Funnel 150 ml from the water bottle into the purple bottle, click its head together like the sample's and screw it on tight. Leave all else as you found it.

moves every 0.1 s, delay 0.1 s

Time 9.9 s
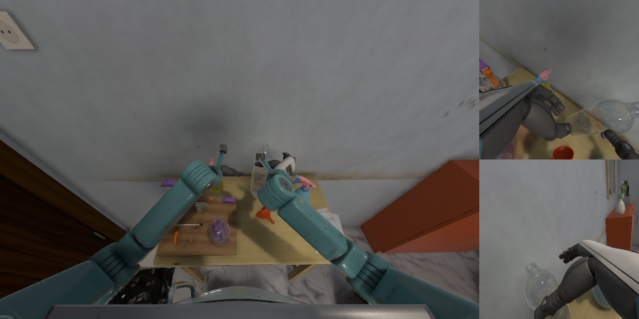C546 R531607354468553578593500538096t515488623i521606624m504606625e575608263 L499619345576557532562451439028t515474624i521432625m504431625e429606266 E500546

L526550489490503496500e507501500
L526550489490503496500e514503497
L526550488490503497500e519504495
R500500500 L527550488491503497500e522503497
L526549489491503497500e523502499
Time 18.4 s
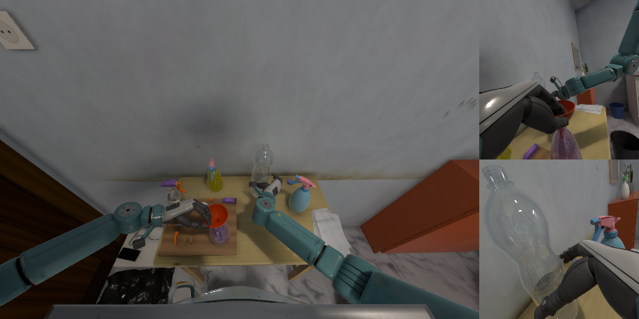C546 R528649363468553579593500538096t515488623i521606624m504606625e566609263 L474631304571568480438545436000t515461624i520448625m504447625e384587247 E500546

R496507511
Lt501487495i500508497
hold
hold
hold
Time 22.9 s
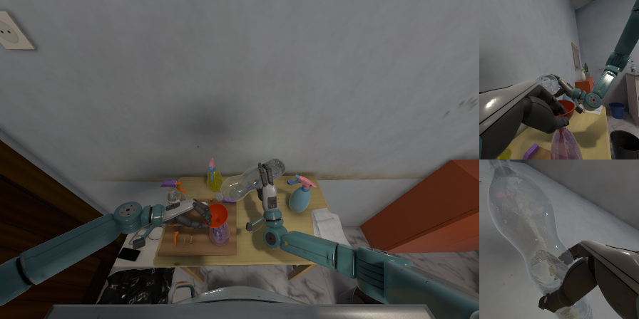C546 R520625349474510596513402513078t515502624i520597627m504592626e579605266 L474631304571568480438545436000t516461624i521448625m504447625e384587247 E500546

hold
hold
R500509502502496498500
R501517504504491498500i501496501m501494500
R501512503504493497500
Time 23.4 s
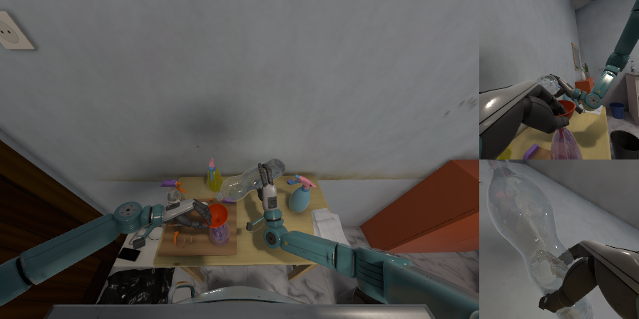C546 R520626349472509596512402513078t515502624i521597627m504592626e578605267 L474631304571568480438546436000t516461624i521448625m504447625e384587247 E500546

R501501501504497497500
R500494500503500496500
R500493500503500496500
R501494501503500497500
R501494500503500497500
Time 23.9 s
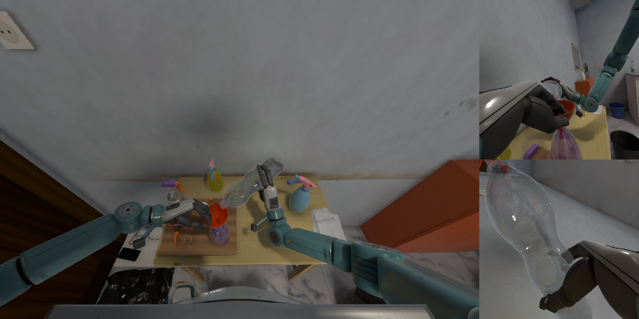C546 R520628350466505594507401508079t514502624i521598627m504592626e576604269 L474631304571568480438546436000t516461624i521448625m504447625e384587247 E500546

R500494500503500497500t501522500
R500494500503500497500t502523499i499489501m500493499
R500495500503500497500
R500495500
R500496500502500499500
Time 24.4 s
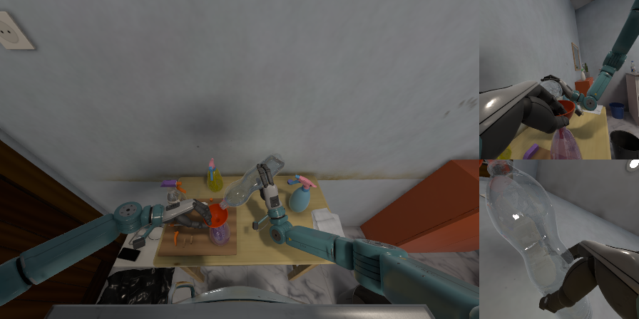C546 R520625350467502594502400503076t515502624i520593627m504592625e578604270 L474631304571568480438545436000t516461624i521448625m504447625e384587247 E500546

R500497500t501524499i500492500m500492499
R499498500501500499500
R499498500
R500498499
hold
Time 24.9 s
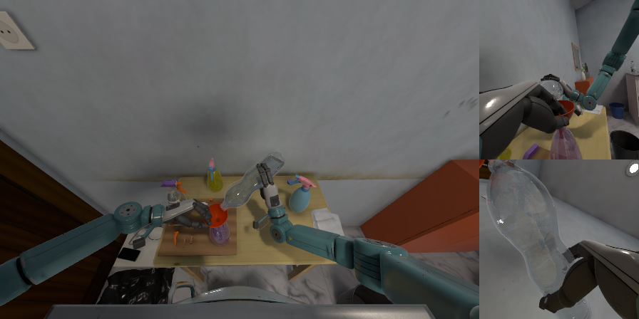C546 R520624350467500594500400501075t514502624i520591626m504592625e578603270 L474631304571568480438545436000t516461624i521448625m504447625e384587247 E500546

hold
R500499500
hold
hold
R500498500t502525499i500493501m500491500
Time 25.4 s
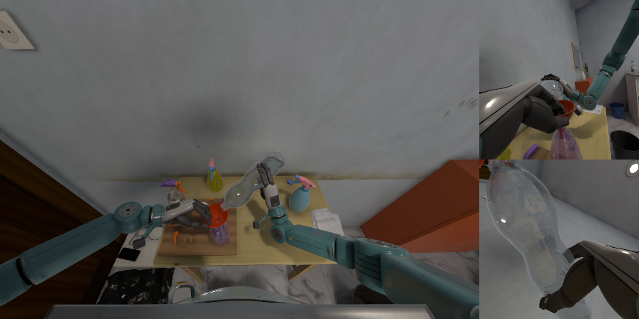C546 R520624350467500594500400500075t514502624i521591626m504592625e578603270 L474631304571568480438545436000t516461624i521448625m504447625e384587247 E500546

hold
R500498500
hold
hold
hold
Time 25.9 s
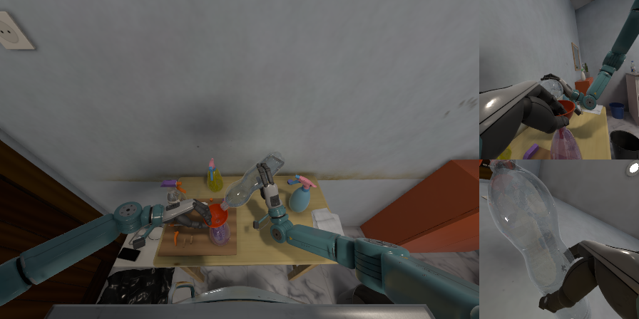C546 R520624350467501594500400501075t515502624i521591627m504592625e578603270 L474631304571568480438545436000t516461624i521448625m504447625e384587247 E500546

R500498499
R500498499501500499500
R500498500
hold
hold
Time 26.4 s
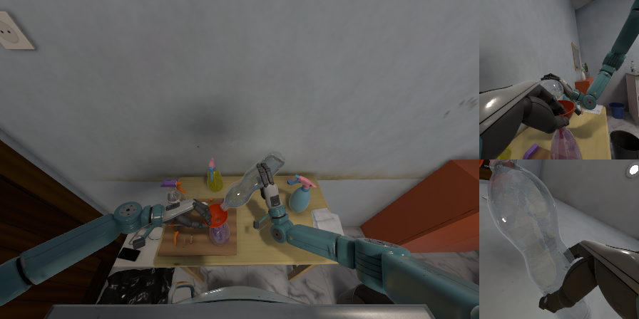C546 R520624350467500594499400500075t515502624i521591627m504592625e578603270 L474631304571568480438545436000t516461624i521448625m504447625e384587247 E500546

hold
hold
R500498499
R500497499 Lt500487495
hold
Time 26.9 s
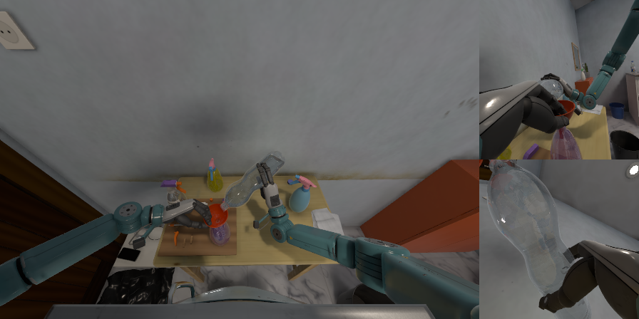C546 R520623350467500594499400500075t515502624i521591627m504592625e579603271 L474631304571568480438545436000t516461624i521448625m504447625e384587247 E500546

hold
hold
hold
R500498500
hold
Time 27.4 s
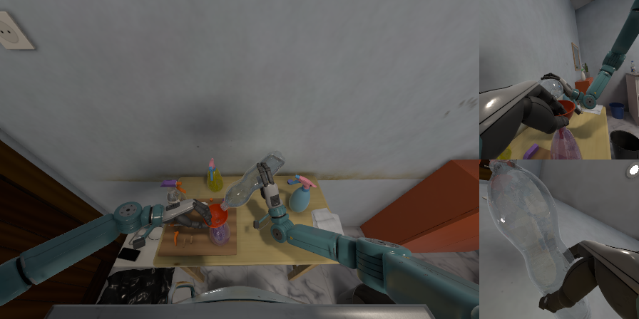C546 R520623350467500594499400500075t515502624i521591627m504592625e579603270 L474631304571568480438545436000t515461624i521448625m504447625e384587247 E500546

hold
R499498500
hold
hold
hold
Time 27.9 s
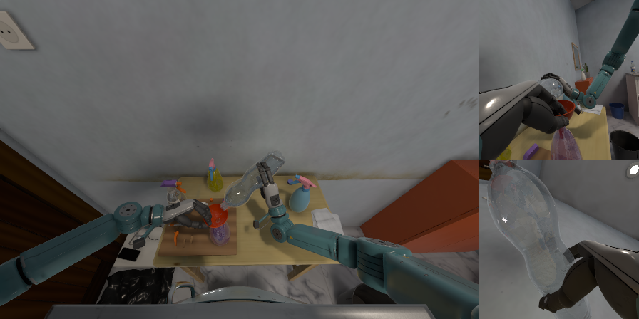C546 R520623350467500594499400500075t515502624i521591627m504592625e579603270 L474631304571568480438545436000t515461624i521448625m504447625e384587247 E500546

hold
R500498500501500499500
R500497500
hold
hold
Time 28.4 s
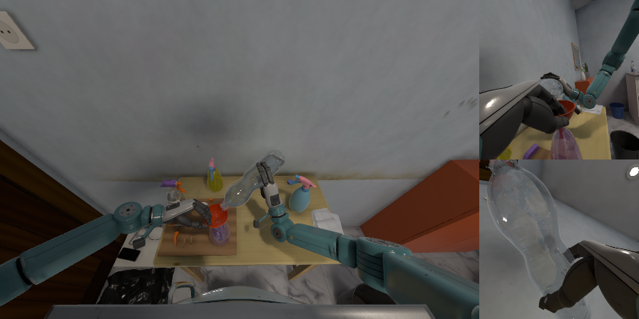C546 R520622350467499594498400499075t515502624i521591627m504592625e579603271 L474631304571568480438545436000t515461624i521448625m504447625e384587247 E500546

hold
hold
hold
R500498499
hold
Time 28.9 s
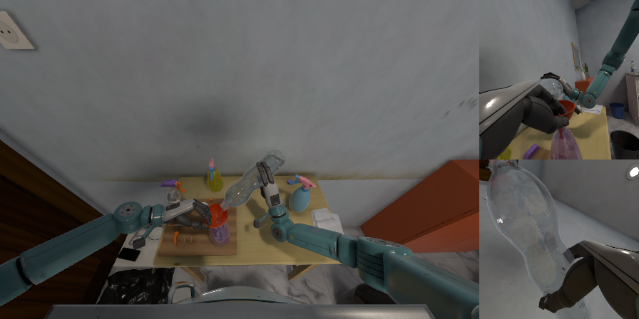C546 R520622350467499594498400499075t515502624i521591627m504592625e579603271 L474631304571568480438545436000t515461624i521448625m504447625e384587247 E500546

hold
hold
hold
R500498500500500500500
hold
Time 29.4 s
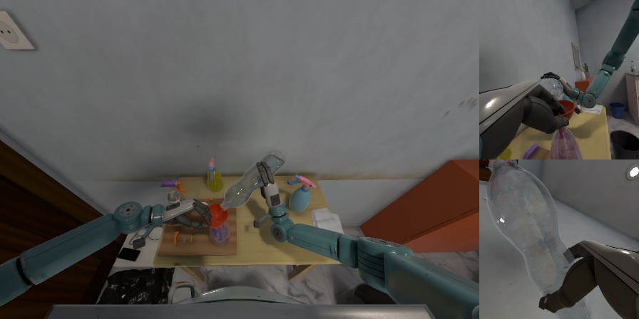C546 R520622350467499594498400499075t515502624i521591627m504592625e580603271 L474631304571568480438545436000t515461624i521448625m504447625e384587247 E500546

hold
R500498500
hold
hold
hold
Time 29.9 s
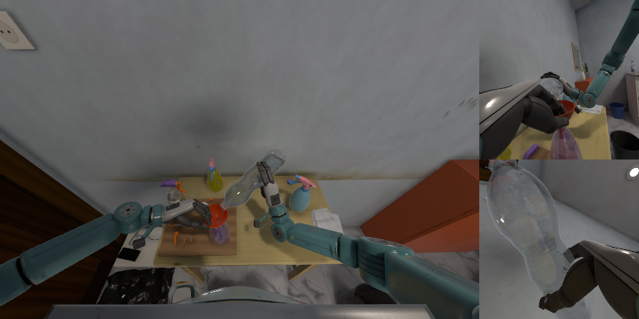C546 R520622350467499594498400498075t515502624i521591627m504592625e580602271 L474631304571568480438545436000t515461624i521448625m504447625e384587247 E500546

hold
R499498500500500499500
hold
R500498499
hold
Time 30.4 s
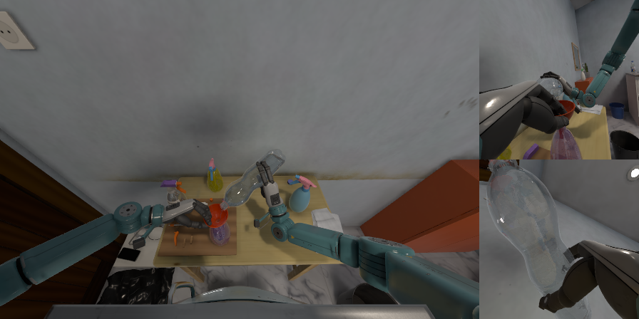C546 R520621350467499594497400498075t515502624i521591627m504592625e580602271 L474631304571568480438545436000t515461624i521448625m504447625e384587247 E500546

hold
hold
hold
R500498500
R500497500501500500500
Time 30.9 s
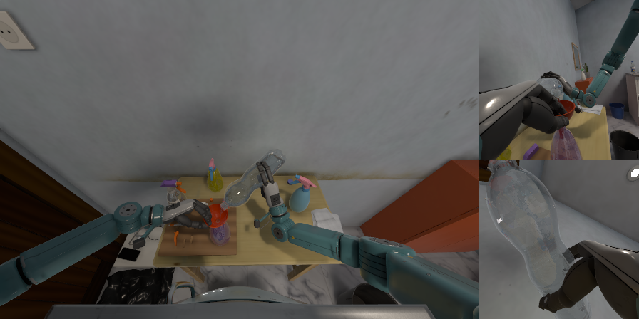C546 R520621350467499594497400498075t515502624i521591627m504592625e581602271 L474631304571568480438545436000t515461624i521448625m504447625e384587247 E500546

hold
hold
hold
hold
R500507500497500503500
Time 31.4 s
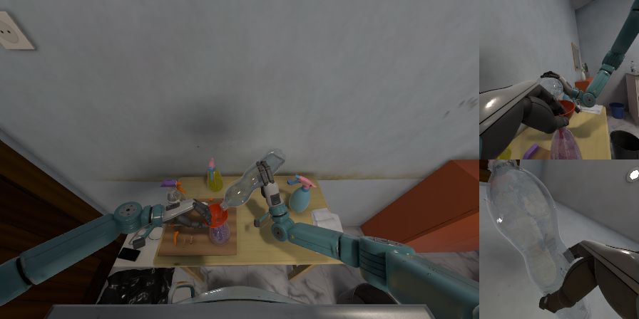C546 R520621350467498594497400497075t515502624i521591627m504592625e581602271 L474631304571568480438545436000t515461624i521448625m504447625e384587247 E500546

R500515500494500506500
R500518499491500508500
R499516499490500509500
R498513499490500510500
R498511498491500509500
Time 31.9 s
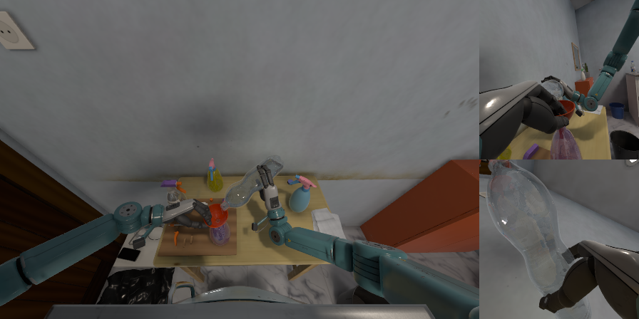C546 R520628350466505594507401508075t515502624i521591627m504592625e577604269 L474631304571568480438545436000t515461624i521448625m504447625e384587247 E500546

hold
R499501499498500501500
hold
R500499499
R500499499
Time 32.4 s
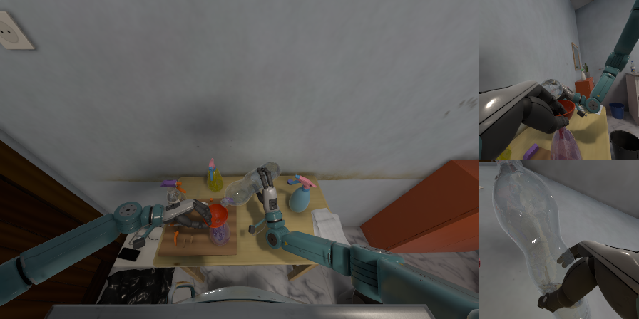C546 R519631350466511593516403517075t517502624i520591627m504591625e575605267 L474631304571568480438545436000t515461624i521448625m504447625e384587247 E500546

hold
hold
hold
hold
hold
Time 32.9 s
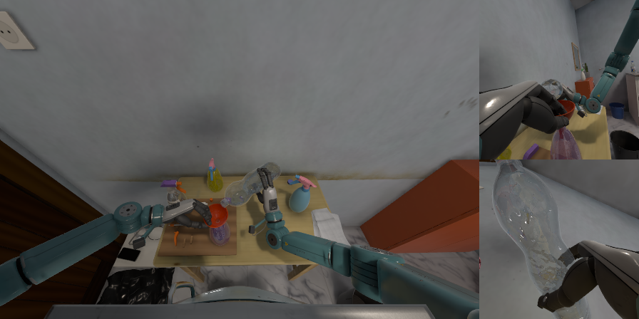C546 R519631349466511593515403517075t518502624i520591627m504591625e576606267 L474631304571568480438545436000t515461624i521448625m504447625e384587247 E500546

hold
hold
hold
hold
hold
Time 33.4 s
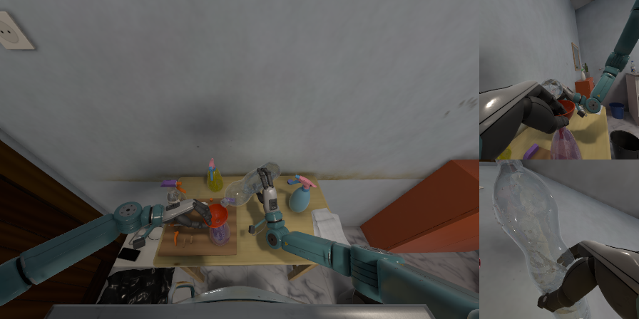C546 R519631349466511593516403517075t518502624i520591627m504591625e576606267 L474631304571568480438545436000t515461624i521448625m504447625e384587247 E500546

hold
hold
hold
hold
hold
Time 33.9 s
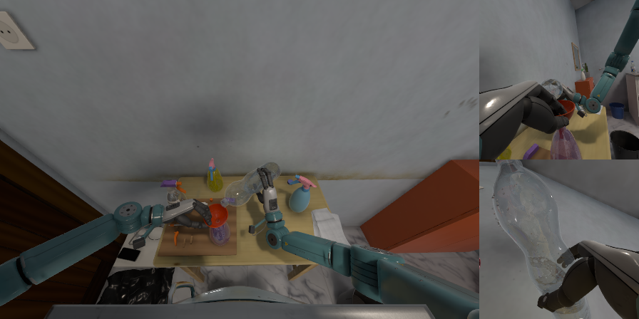C546 R519631349466511593515403517075t518502624i520591627m504591625e576606267 L474631304571568480438545436000t515461624i521448625m504447625e384587247 E500546

hold
hold
hold
hold
hold
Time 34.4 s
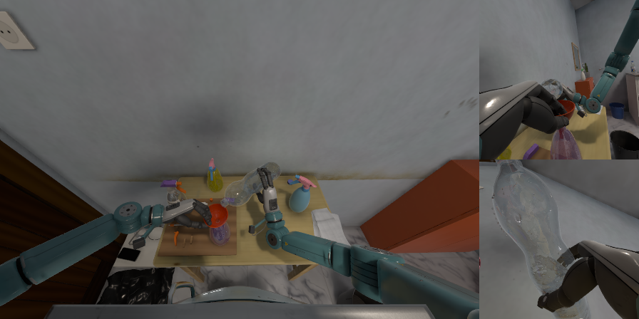C546 R519631349466511593515403517075t518502624i520591627m504591625e576606267 L474631304571568480438545436000t515461624i521448625m504447625e384587247 E500546

hold
hold
hold
hold
hold
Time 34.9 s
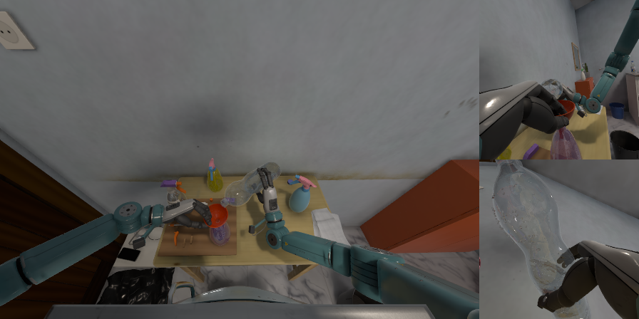C546 R519631349466511593515403517075t518502624i520591627m504591625e576606267 L474631304571568480438545436000t515461624i521448625m504447625e384587247 E500546

hold
hold
hold
hold
hold
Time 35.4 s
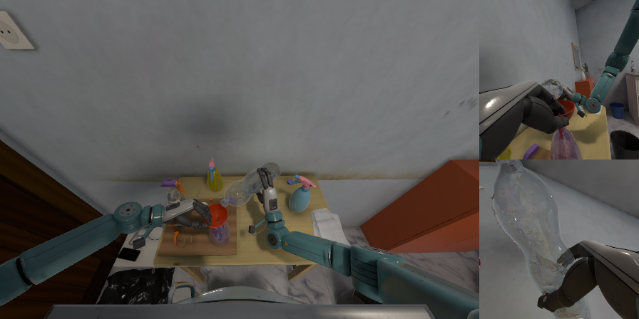C546 R519631349466511593515403517075t518502624i520591627m504591625e576606267 L474631304571568480438545436000t515461624i521448625m504447625e384587247 E500546

hold
hold
hold
hold
hold
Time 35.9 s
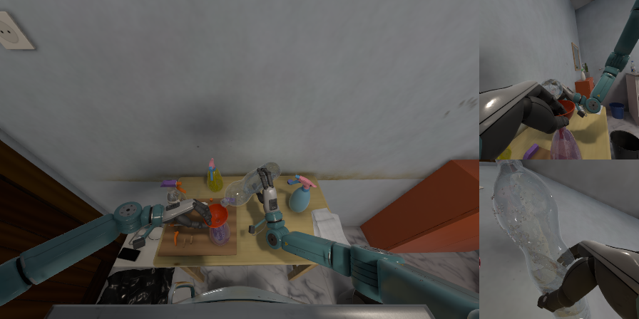C546 R519631349466511593516403517075t518502624i520591627m504591625e576606267 L474631304571568480438545436000t515461624i521448625m504447625e384587247 E500546

hold
hold
hold
hold
hold
